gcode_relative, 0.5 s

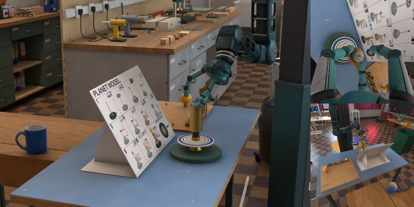R 102 328 199, 46 40 -79, 87 -39 31, 50, tips 0 -33 152, 27 15 152, -32 18 152. Base. Camera -968 1609 647, 67 -69 -27, -71 -70 0

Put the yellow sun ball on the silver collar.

G91 G1 X34.0 Y13.5 Z60.0 A5.6 B-2.7 C-2.8 S67.4
M100 (thumb) 0.0 -9.3 0.0
M100 (index) 8.0 4.3 -0.1
M100 (middle) -4.2 2.8 0.1
